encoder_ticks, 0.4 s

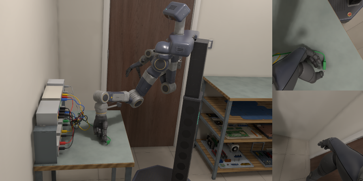R joints 27 5 -3 128 14 -98 -17, 389 -279 134, 0 0 -100, 100 0 0, 96, tips 15 -12 123, 21 106 124, 4 106 125, -13 107 122, -28 104 102. L joints 6 31 56 87 -36 -97 -124, 284 535 25, -41 64 -66, -36 55 75, 19, tips 15 -27 125, 24 -65 125, 6 -58 123, -10 -40 64, -21 -39 57. Torso joints 661. Base. Camera -223 1760 834, 26 -90 -36, -95 -30 8
2354,2106,2009,3505,2212,932,1857,96,15,-12,123,21,106,124,4,106,125,-13,107,122,-28,104,102,2121,2401,2689,3034,1636,946,637,19,15,-27,125,24,-65,125,6,-58,123,-10,-40,64,-21,-39,57,661,0,0,2048

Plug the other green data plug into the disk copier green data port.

2353,2108,2008,3503,2211,932,1858,96,15,-12,123,21,106,124,4,106,125,-13,107,122,-28,104,102,2109,2399,2687,3034,1636,940,649,33,15,-26,125,24,-71,125,7,-77,127,-10,-40,66,-21,-39,59,661,0,0,2048
